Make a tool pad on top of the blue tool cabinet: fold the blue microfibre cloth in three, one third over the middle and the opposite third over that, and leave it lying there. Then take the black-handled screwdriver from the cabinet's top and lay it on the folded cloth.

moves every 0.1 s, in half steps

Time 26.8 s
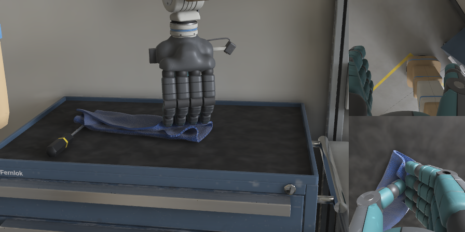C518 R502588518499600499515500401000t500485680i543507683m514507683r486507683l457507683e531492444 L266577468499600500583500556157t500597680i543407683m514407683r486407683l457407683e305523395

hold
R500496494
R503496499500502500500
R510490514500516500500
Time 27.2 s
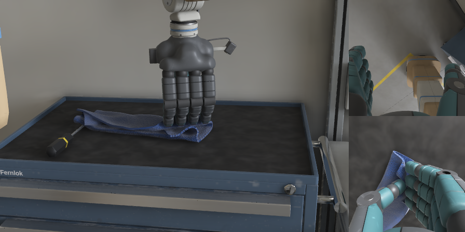C518 R503588518500600499513500401000t500485680i543507683m514507683r486507683l457507683e531493444 L266576468499600500583500556157t500597680i543407683m514407683r486407683l457407683e305523395

R519486532503530499500
R527482545503544499500
R529482550500552500500
R529482550500558500500
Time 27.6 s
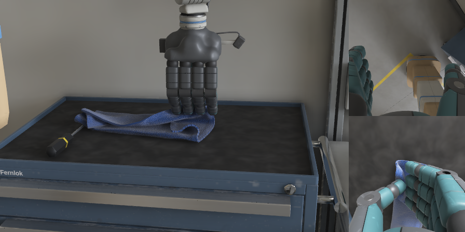C518 R508585529499600499478499402000t500485680i543507683m514507683r486507683l457507683e527497449 L266576468499600500583500556157t500597680i543407683m514407683r486407683l457407683e305523395

R528484548503562499500
R525484545503564499500
R522488541503564499500
R519490538503564499500
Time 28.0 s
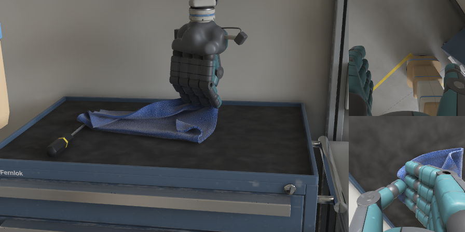C518 R514583540499600500434500424000t500485680i543507683m514507683r486507683l457507683e521501456 L266576468499600500583500556157t500597680i543407683m514407683r486407683l457407683e305523394

R514494532501562498500
R512494525501550498500
R507496515503536499500
R504494506503518499500
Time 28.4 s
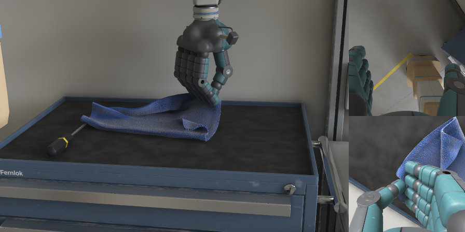C518 R516583546500600500413500451000t500485680i543507683m514507683r486507683l457507683e514504463 L266577468499600500583500556157t500597680i543407683m514407683r486407683l457407683e305523394

hold
hold
hold
hold
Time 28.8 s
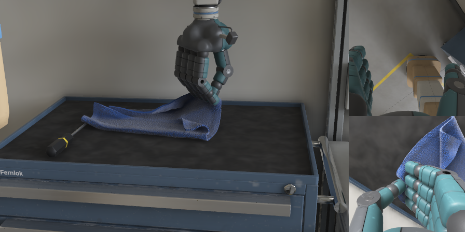C518 R516583546500600500413500451000t500485680i543507683m514507683r486507683l457507683e514504463 L266576468499600500583500556157t500597680i543407683m514407683r486407683l457407683e305523394

R499496496
hold
hold
hold
